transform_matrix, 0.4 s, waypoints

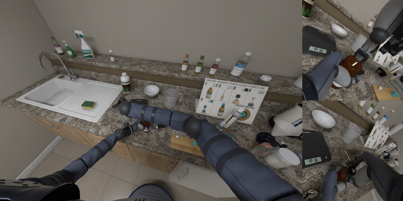R 514 101 1059, 3 -3 -100, 71 -70 4, 26, tips 16 25 124, 23 65 125, 7 66 125, -10 43 55, -22 41 50. L 520 71 977, 10 -95 -31, -99 -11 0, 18, tips 15 -22 123, 20 -58 124, 5 -52 124, -12 -63 120, -27 -74 109. Base. Head 8 45. Camera 131 12 1615, 70 10 -71, 14 -99 0
right matrix: 0.705 0.708 0.029 0.514 0.709 -0.705 -0.032 0.101 -0.002 0.043 -0.999 1.059; gripper: 0.026; thumb: 0.016 0.025 0.124; index: 0.023 0.065 0.125; middle: 0.007 0.066 0.125; ring: -0.010 0.043 0.055; little: -0.022 0.041 0.050
left matrix: 0.034 -0.994 0.105 0.520 -0.305 -0.110 -0.946 0.071 0.952 0.001 -0.307 0.977; gripper: 0.018; thumb: 0.015 -0.022 0.123; index: 0.020 -0.058 0.124; middle: 0.005 -0.052 0.124; ring: -0.012 -0.063 0.120; little: -0.027 -0.074 0.109
base: 0.000 0.000 0.000
head: 0.138 0.784

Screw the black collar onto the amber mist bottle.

right matrix: 0.704 0.709 0.031 0.514 0.710 -0.703 -0.035 0.101 -0.003 0.046 -0.999 1.058; gripper: 0.011; thumb: 0.018 0.044 0.119; index: 0.022 0.056 0.123; middle: 0.006 0.056 0.121; ring: -0.010 0.042 0.056; little: -0.021 0.041 0.051
left matrix: 0.039 -0.994 0.104 0.520 -0.309 -0.111 -0.945 0.070 0.950 0.005 -0.311 0.976; gripper: 0.002; thumb: 0.018 -0.048 0.117; index: 0.020 -0.041 0.118; middle: 0.005 -0.048 0.122; ring: -0.012 -0.059 0.119; little: -0.028 -0.072 0.109
head: 0.136 0.784
